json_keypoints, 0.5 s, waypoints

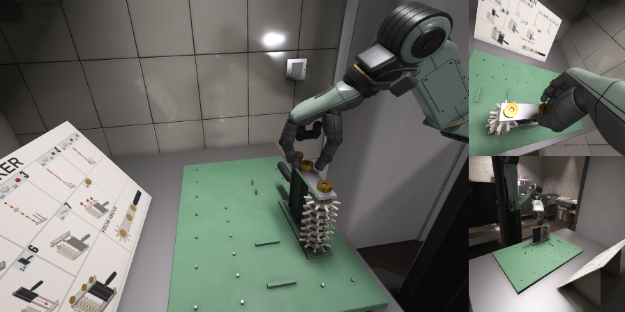R 482 70 192, -1 0 -100, 91 -41 -1, 28, tips 20 33 149, 31 79 150, 9 79 150, -13 49 72. Base. Camera 631 481 422, 2 -89 -46, -100 0 -4
{"arm": {"points": [483.5, 70.5, 312.4, 460.7, 79.9, 192.6, 504.0, 60.2, 192.2], "thumb": [20.0, 32.6, 148.7], "index": [31.1, 79.1, 149.9], "middle": [8.7, 79.5, 149.6], "ring": [-13.3, 49.3, 72.3]}, "base": [0.0, 0.0, 0.000]}

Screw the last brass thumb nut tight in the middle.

{"arm": {"points": [482.0, 69.4, 312.2, 459.1, 62.6, 192.1, 505.3, 75.6, 192.2], "thumb": [19.0, 32.5, 148.8], "index": [31.0, 79.2, 149.8], "middle": [8.7, 79.6, 149.5], "ring": [-13.3, 48.3, 78.4]}, "base": [0.1, 0.0, 0.000]}
